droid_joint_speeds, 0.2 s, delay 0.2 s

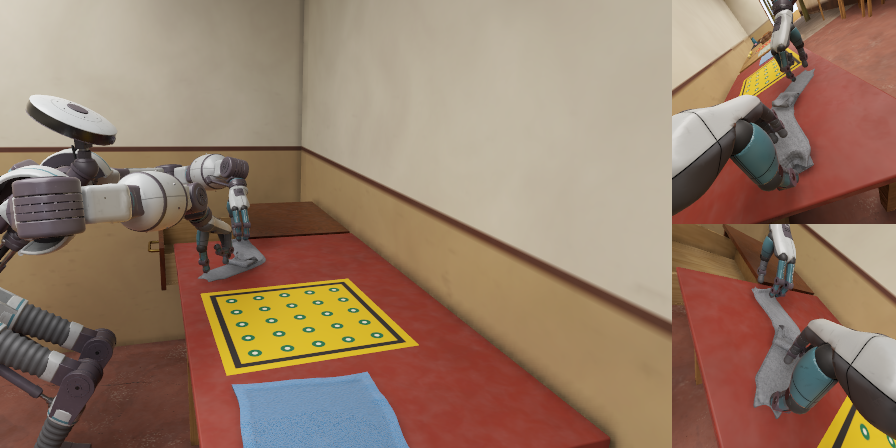R joints -13 114 56 137 85 -44 25, 585 -153 842, 2 2 -100, 67 74 3, 38, tips 21 18 153, 21 98 155, 9 54 93. L joints 114 62 -65 119 104 -63 -23, 651 141 846, 3 -10 -99, -23 97 -11, 62, tips 22 -17 153, 30 -100 155, 6 -99 155. Torso joints 209. Base. Camera 655 -1689 1379, 18 95 -26, 98 -18 4

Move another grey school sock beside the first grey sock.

[-0.03, 0.01, -0.08, 0.00, -0.09, 0.07, 0.01, 0.68, 0.000, 0.000, 0.000, 0.000, 0.000, 0.000, 0.000, 0.000, 0.000, -0.05, 0.00, -0.03, 0.00, -0.05, 0.05, -0.02, 0.48, 0.000, 0.000, 0.000, 0.000, 0.000, 0.000, 0.000, 0.000, 0.000, 0.000, 0.000, 0.000, 0.00]
